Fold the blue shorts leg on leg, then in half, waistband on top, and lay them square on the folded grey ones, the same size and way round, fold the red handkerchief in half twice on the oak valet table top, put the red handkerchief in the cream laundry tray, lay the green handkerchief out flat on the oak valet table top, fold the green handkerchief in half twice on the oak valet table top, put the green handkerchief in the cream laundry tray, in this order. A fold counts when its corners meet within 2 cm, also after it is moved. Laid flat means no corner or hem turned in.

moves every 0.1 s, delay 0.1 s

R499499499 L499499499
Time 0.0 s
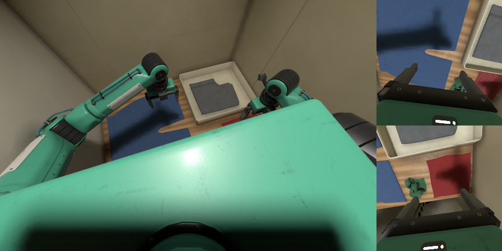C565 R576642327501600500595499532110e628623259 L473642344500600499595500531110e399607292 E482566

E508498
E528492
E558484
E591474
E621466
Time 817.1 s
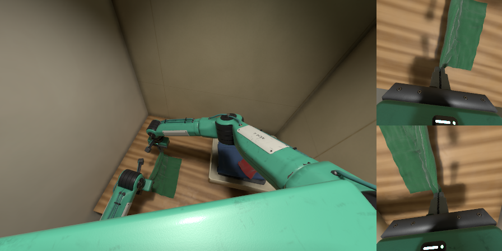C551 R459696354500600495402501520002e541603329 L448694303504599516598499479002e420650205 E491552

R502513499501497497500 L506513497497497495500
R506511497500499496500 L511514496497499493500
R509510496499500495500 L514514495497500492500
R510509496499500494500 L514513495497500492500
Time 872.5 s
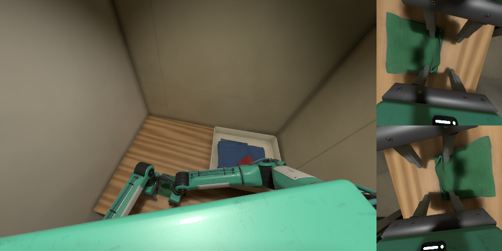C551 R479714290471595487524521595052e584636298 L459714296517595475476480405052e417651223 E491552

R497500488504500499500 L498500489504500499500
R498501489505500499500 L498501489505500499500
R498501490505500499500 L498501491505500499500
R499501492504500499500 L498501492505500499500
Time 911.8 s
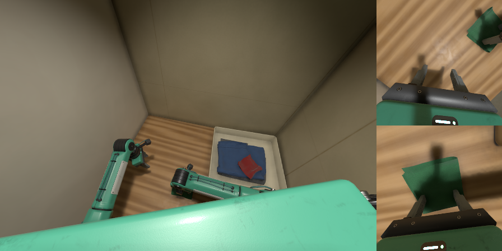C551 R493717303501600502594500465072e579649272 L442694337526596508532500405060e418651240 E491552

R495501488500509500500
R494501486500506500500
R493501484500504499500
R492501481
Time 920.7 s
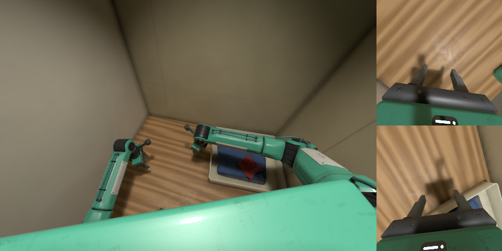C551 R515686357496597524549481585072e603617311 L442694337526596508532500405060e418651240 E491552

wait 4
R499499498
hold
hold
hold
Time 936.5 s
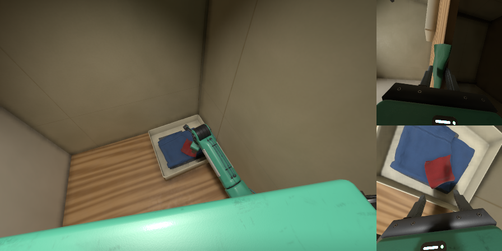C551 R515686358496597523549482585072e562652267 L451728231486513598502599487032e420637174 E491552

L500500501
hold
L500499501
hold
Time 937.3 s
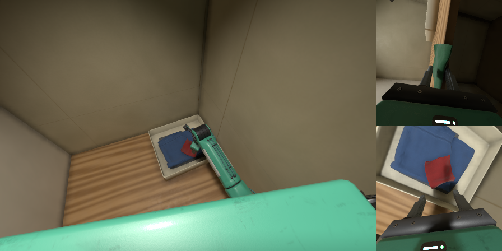C551 R515686358496597523549482585072e562652267 L451728232486513598502599487032e420637174 E491552

hold
hold
hold
L501499499500500500496
hold
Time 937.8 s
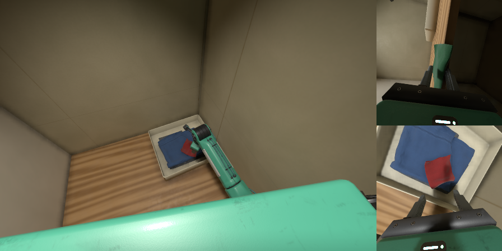C551 R515686358496597523549482585072e562652267 L451728232486513598502599487032e419637174 E491552

L501499499500500500496
hold
L500500499500500500496
hold
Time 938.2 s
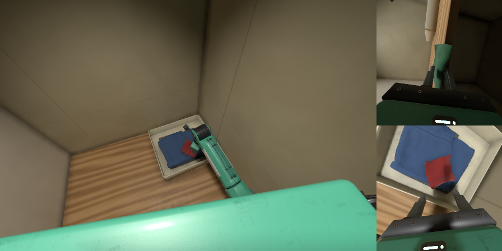C551 R515686358496597523549482585072e562652267 L451728232486513598502599487020e419636174 E491552

L500499500500500500496
hold
L501499499500500500496
hold
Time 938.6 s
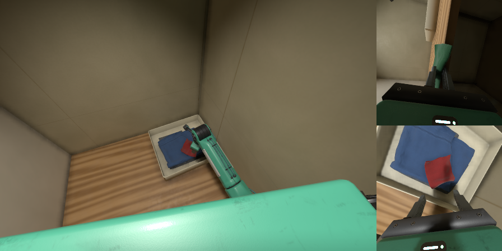C551 R515686358496597523549482585072e562652267 L451728232486513598502599487016e419636174 E491552

L501500499500500500497
L500500500
L500499500500500500497
hold
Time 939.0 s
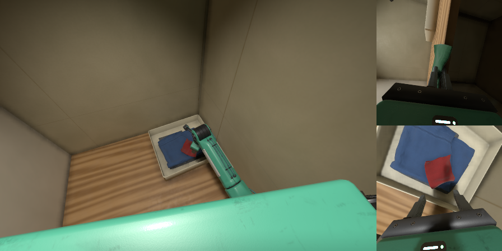C551 R515686358496597523549482585072e562652267 L451728232486514598502599487009e419636174 E491552

L500500499500500500506
L500500499500500500497
L501499500501500500497
L501499499500500500497
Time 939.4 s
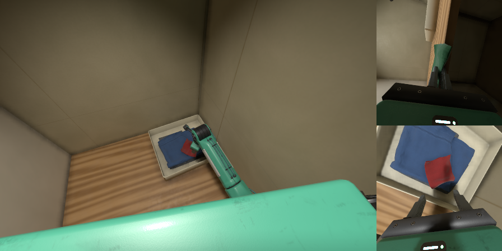C551 R515686358496597523549482585072e562652267 L451728232486514598502599487003e419636174 E491552

hold
L500500499
L500500500500500500505
hold
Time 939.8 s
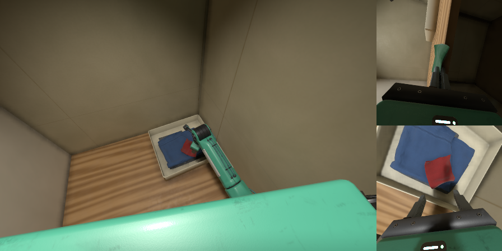C551 R515686358496597523549482585072e562652267 L451727232486514598503599487003e419636174 E491552

hold
hold
hold
L501493500502500501500
L501485500503500501500
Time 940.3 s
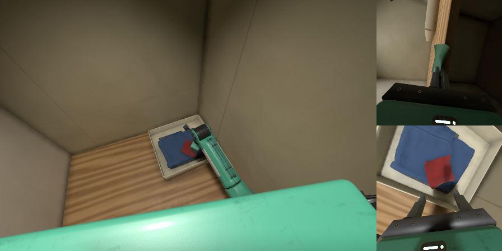C551 R515686358496597523549482585072e562652267 L451727232486513598502599487003e419636174 E491552

L501478501504500501500
L500474503504500501500
L500472505505499502500
L498472508505498503500e492490490
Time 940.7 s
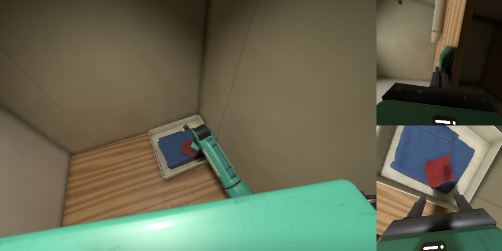C551 R515686358496597523549482585072e562652267 L451717234485507599500600493003e414632170 E491552

L497473513504497503500
L495475516504497503500
L494478519504497504500
L493481521503497504500
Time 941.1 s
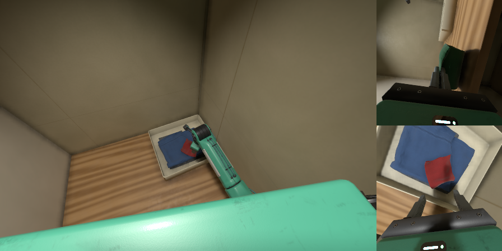C551 R515686358496597523549482585072e562652267 L449706241481501598496600498003e410629168 E491552

L492485523501496504500
L491488524499496503500
L490490525498495503500
L490490525498495503500
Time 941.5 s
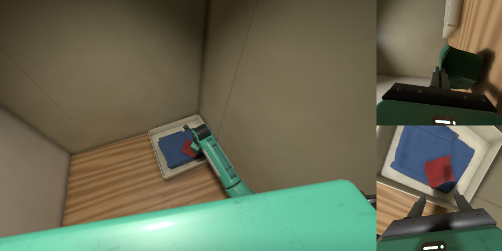C551 R515686358496597523549482585072e562652267 L445701249476501597492600497003e409629168 E491552

L491490525498496502500
L492491524497496501500
L495492524494497499500
L498492523492498496500
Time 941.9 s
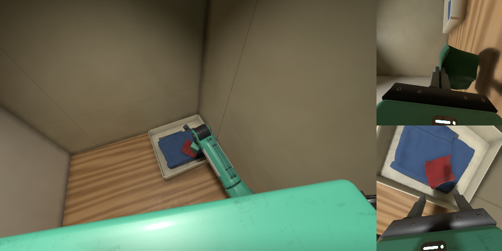C551 R515686358496597523549482585072e562652267 L441697262469506595490599491003e408628168 E491552

L501493523492498495500
L503493524492498495500e505499496
L506493524491499495500
L508492524491499495500
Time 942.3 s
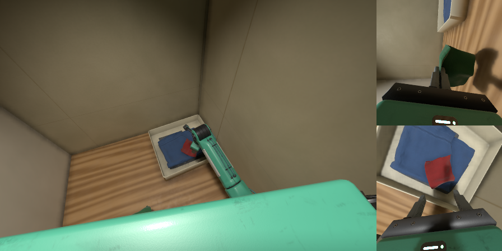C551 R515686358496597523549482585072e562652267 L442695272468520593498598478003e409628167 E491552

L508492524492498495500
L509492524492498494500
L510492524491498494500
L510491524491498495500
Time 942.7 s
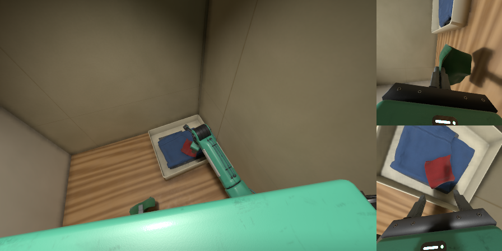C551 R515686358496597523549482585072e562652267 L445692281468532589506594468003e413630167 E491552

L510491523492499495500
L509490523493499496500
L509489523493500496500
L509488523494501497500
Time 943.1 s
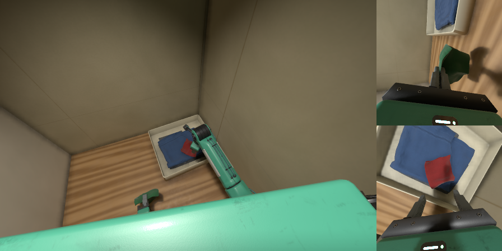C551 R515686358496597523549482585072e562652267 L449688293469546583513589456003e422635170 E491552

L510488523494501497500
L510488523495500498500
L510488523495500497500
L511487523494500497500
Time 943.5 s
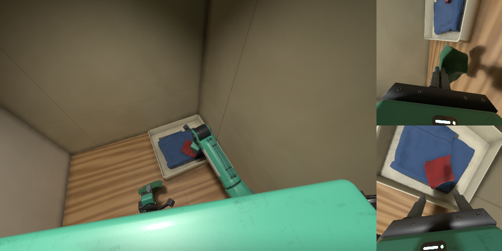C551 R515686358496597523549482585072e562652267 L453683303472554580516584449003e427640177 E491552

L512487522494501497500
L512487521495501498500
L510488519495500498500
L510489516496500498500
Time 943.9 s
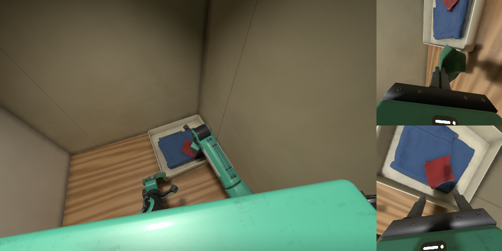C551 R515686358496597523549482585072e562652267 L457679311474560576518580443003e430644185 E491552

L508491512497500498500
L506493509498500499500
hold
hold
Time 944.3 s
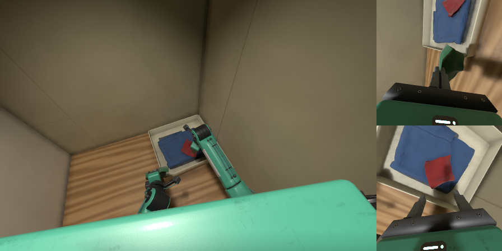C551 R515686357496597523549482585072e562652266 L460675316475564573520577439003e434648193 E491552

L500499499
hold
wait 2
R499500505500501502500 L502500505
R497500512500502504500 L505499511499501499500
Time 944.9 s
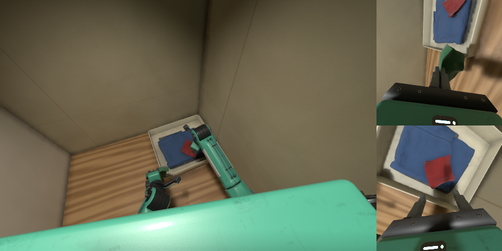C551 R515686358496597523549482585072e562652266 L460675316475564573520577439003e434648193 E491552

R496500518499504506500 L507499518
R495501522499504507500 L508499522498501499500
R494502524499505508500 L509499524498502500500
R493502525499505509500 L509498525499502499500
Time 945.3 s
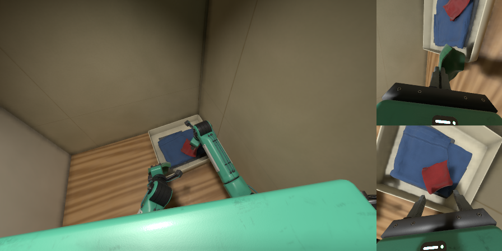C551 R513687366488597522554488583072e559650273 L463675325477566572520575437003e437651203 E491552

R493501524500505509500 L509499525499502499500
R493501523500505509500 L508499526499502499500
R492502521499505509500 L507499526498502499500
R491502522499505509500 L506499526
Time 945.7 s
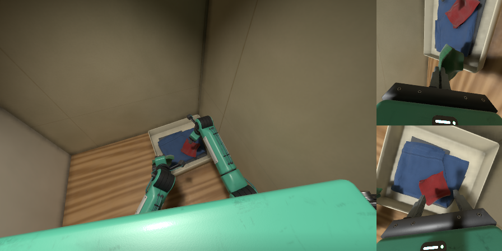C551 R510688376477595522562496579072e555648279 L466675336480567571519574436003e440653215 E491552

R490503522500505508500 L505499527499501500500
R490503520500505508500 L504499526499501500500
R490503519500504507500 L503500526
R489504517499504507500 L504500526499500499500
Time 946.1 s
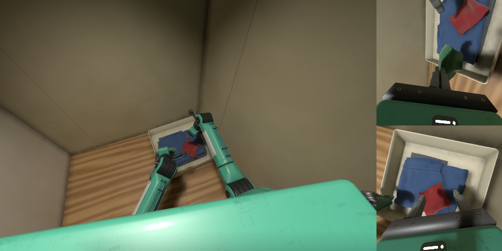C551 R506690385467592523567505574072e551645285 L468676347481569570518573434003e442654226 E491552

R489504517500504507500 L504500526499499499500
R489505517500504507500 L503500526
R488505516500504506500 L503501527499500500500
R488505515499504506500 L502501526498500500500
